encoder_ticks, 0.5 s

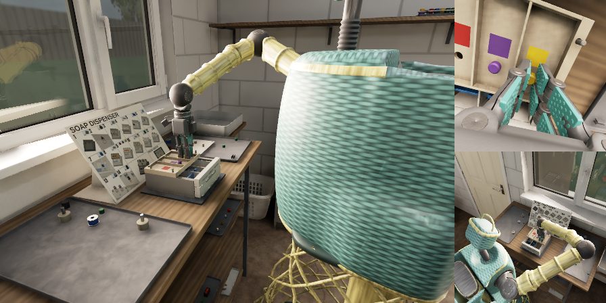R joints 115 24 65 118 -75 -67 69, 588 40 1006, 0 0 -100, 28 -96 0, 11. Torso joints 672. Base. Camera -110 729 1397, 54 -76 -37, -81 -58 -1
3359,2320,2784,3388,1194,1281,2837,11,672,0,0,2048

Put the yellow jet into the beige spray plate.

3356,2318,2779,3387,1191,1286,2838,0,672,0,0,2048
